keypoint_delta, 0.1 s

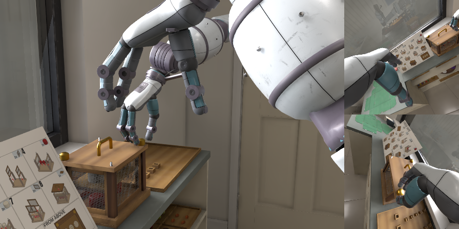R -91 350 1219, 2 100 3, -81 4 -58, 30, tips 21 32 153, 34 83 155, 9 83 154. L -26 132 665, 0 100 -1, 94 0 -33, 119, tips 21 14 152, 30 -130 154, 6 -130 154. Base. Camera 543, 0 23 97, 100 0 0

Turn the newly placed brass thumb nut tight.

R499501501494500512507500485t500500500i500500500m500501500 L500500500 B500500500
